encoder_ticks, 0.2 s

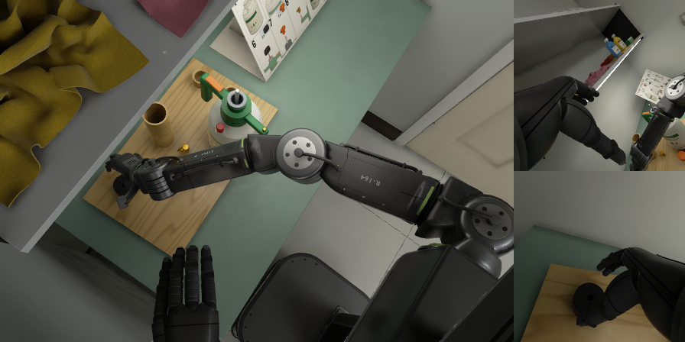R joints 76 -3 -110 42 54 -40 95, 686 51 61, 10 33 -94, 96 -29 0, 70, tips 12 -2 105, 20 81 105, 5 80 106, -9 34 55, -18 32 50. L joints 136 76 -86 135 109 -46 25, 361 122 537, 37 -44 -82, -53 63 -57, 81, tips 13 10 103, 18 -89 104, 3 -90 105, -11 -90 102, -24 -88 86. Torso joints 776. Base. Camera 347 113 1039, 10 -28 -96, -80 -60 9
2917,2016,801,2531,2667,1591,3131,70,12,-2,105,20,81,105,5,80,106,-9,34,55,-18,32,50,3595,2911,1067,3583,3287,1527,2332,81,13,10,103,18,-89,104,3,-90,105,-11,-90,102,-24,-88,86,776,0,0,2048

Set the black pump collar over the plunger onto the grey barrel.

2888,2002,807,2494,2651,1609,3125,62,12,5,106,20,76,106,5,77,106,-9,34,55,-18,33,49,3595,2911,1067,3581,3288,1526,2332,81,13,10,103,18,-89,104,3,-90,105,-11,-90,102,-24,-88,86,776,0,0,2048
